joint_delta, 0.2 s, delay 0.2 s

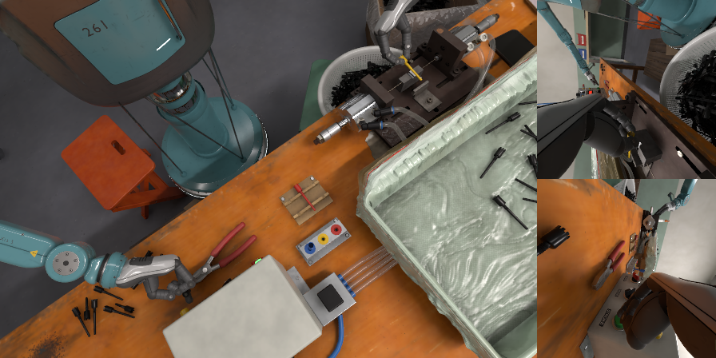R joints 72 46 -95 83 -13 4 19, 627 -183 787, 80 5 -59, -3 100 4, 0, tips 21 44 80, 18 48 125, 6 44 74. L joints -11 58 20 84 111 -65 -134, 425 500 796, 65 3 -76, -1 100 3, 6, tips 15 -35 124, 21 -56 125, 4 -56 125. Torso joints 257. Camera 770 47 1448, -38 5 -93, 51 84 -16

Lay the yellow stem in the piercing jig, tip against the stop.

Rt500500500i500501500m500500500 L497461506496488525456494t502490497i499507498m500503499
